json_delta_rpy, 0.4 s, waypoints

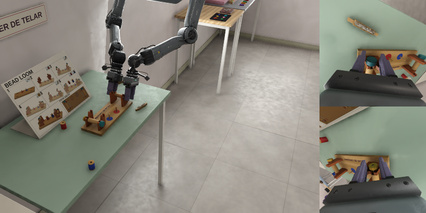R 601 -56 59, 48 0 -88, -88 -2 -48, 36. L 601 63 60, 37 2 -93, 93 2 37, 41. Base. Camera 1778 798 952, -75 -35 -57, -43 90 1

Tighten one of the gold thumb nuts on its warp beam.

{"right": {"position": {"x": -1.4, "y": 0.0, "z": -1.2}, "rotation": {"roll": 0.6, "pitch": -15.5, "yaw": 0.2}, "grip": 0.00}, "left": {"position": {"x": -1.7, "y": -2.7, "z": 0.3}, "rotation": {"roll": -0.8, "pitch": 21.4, "yaw": -0.5}, "grip": 0.01}, "base": {"forward": -0.2, "left": 0.2, "turn_left": 0.0}}
